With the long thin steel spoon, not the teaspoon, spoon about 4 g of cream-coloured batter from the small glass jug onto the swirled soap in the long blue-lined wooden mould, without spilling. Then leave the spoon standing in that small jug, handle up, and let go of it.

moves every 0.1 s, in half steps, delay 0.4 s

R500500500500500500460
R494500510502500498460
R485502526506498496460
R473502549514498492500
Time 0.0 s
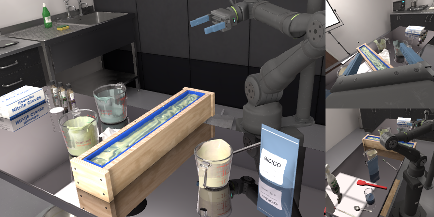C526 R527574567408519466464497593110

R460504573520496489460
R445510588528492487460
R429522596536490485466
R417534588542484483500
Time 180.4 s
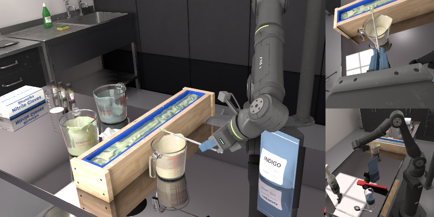C526 R521633460438564546559500581006

hold
hold
hold
hold
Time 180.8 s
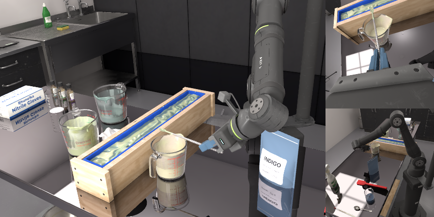C526 R521633460438564546559500581006

R502490498494500492500
R502480498487500482500
R500466500477500467500
R498456500469500457500
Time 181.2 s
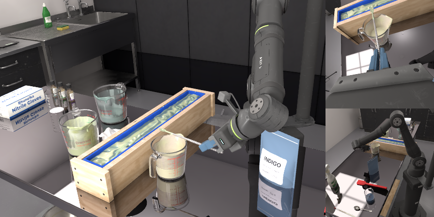C526 R521633460438564546559500581006

R492448506463500451500
R488452510461500449500
R480458515461500447500
R473470519461500449500
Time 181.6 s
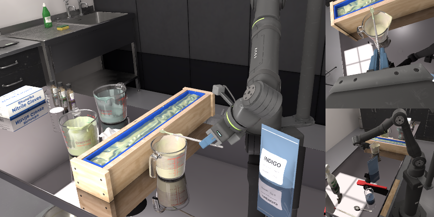C526 R521630459447575539559500581006

R469488523459500449500
R467506523461500449500
R473530517471500459500
R480546515479500469500
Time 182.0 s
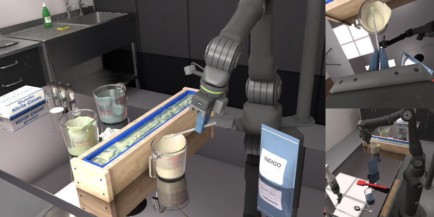C526 R519620461481597515559499581006

R488548510487500482500
R494538506492500490500
R498524502
R500512500504500504500
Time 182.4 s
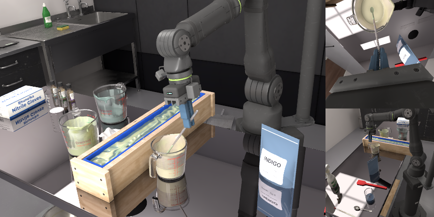C526 R512620466516598488559500581006

R510520492527500535500
R521530481550500565500
R537522467562500584500
R545514463565500592500
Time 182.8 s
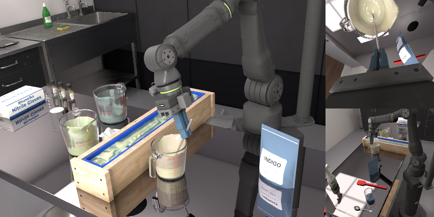C526 R510629467526595481559500581006

R535522475565498592500
R520532485562498586500
R512504490537500553500
R512470492
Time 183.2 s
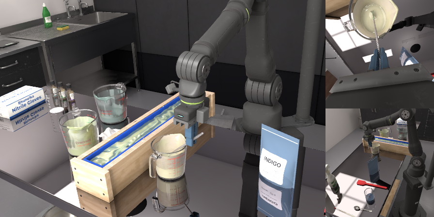C526 R514634464486598512559498580006

R506470500
hold
hold
R500500500
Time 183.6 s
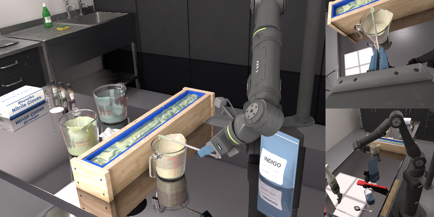C526 R520637460438564546559500581006

hold
hold
hold
hold
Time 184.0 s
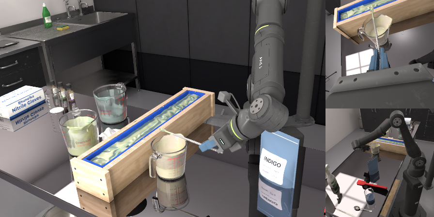C526 R521633460438564546559500580006

hold
hold
R494498502
R488496506500498498500
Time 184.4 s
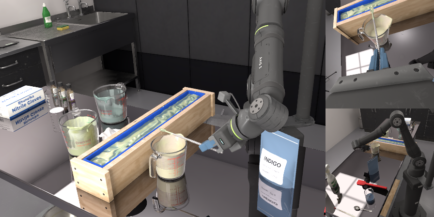C526 R521633460438564546559500580006

R478498513
R469500521498500500500
R455502527
R445502532
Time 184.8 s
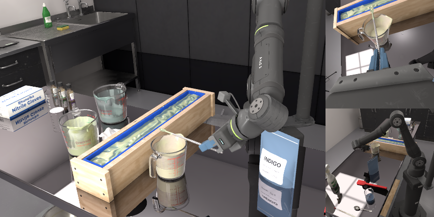C526 R520633460438564546559500580006

R441504536502500502500
R441506538
R445508532
R451504531498500498500
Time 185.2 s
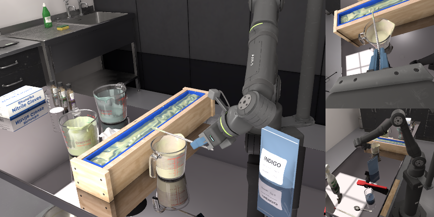C526 R514633464438565545559500581006

R463484523487500482500
R476460515475500463500
R480444513465500453500
R480440513459500447500
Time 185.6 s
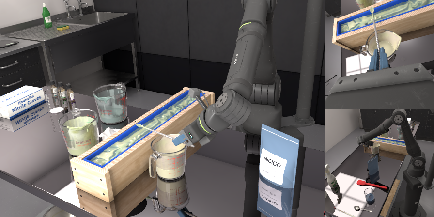C526 R501635472438564546559500581006

R475442517458500445500
R469448521460500445500
R461450527460500445500
R461458527463500451500
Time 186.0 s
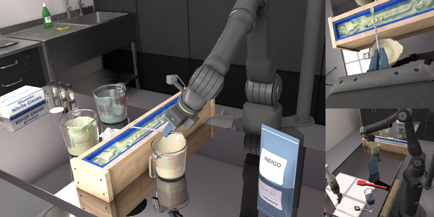C526 R494628476455583534559499581006

R471472521475500467500
R488490508488500486500
hold
hold
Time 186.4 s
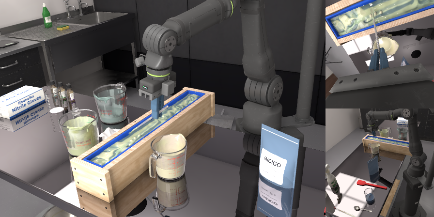C526 R488616480493600505559500581006

hold
R502498500
R506486498502500500500
R512474492504500502500
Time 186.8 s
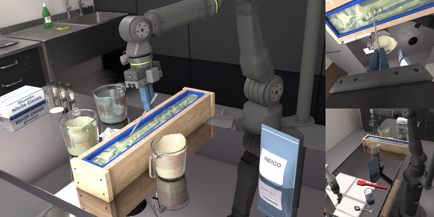C526 R484612483509599493559501581006

R535470477504500504500
R561476460
R584486448
R592496443
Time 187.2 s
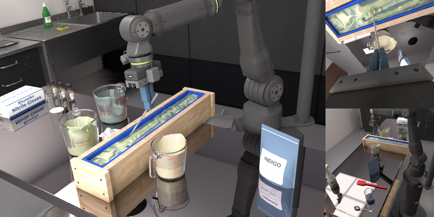C526 R485611483509599494559500581006

R594508443498500498500
R581522450494500492500
R545550475488500484500
R506574498483500477500
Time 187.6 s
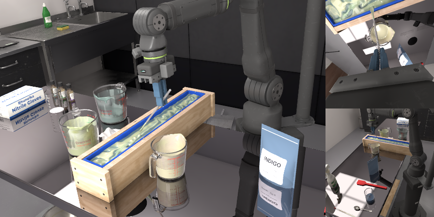C526 R497607475507600496559500581006

R488578508483500479500
R488566508488500486500
R492552506492500490500
R496534504494500494500
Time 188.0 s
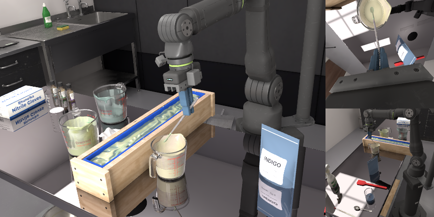C526 R513612466512599492559500581006

R498518502
R500512500504500504500
R508520492527500533500
R521530481550500565500
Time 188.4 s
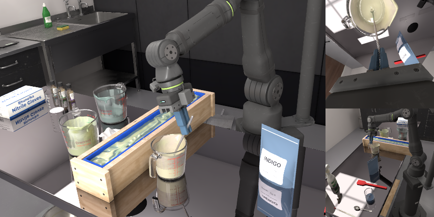C526 R510626467524595482559500581006

R537524469564500586500
R543512465565500590500
R535522473565498590500
R520532485560498586500
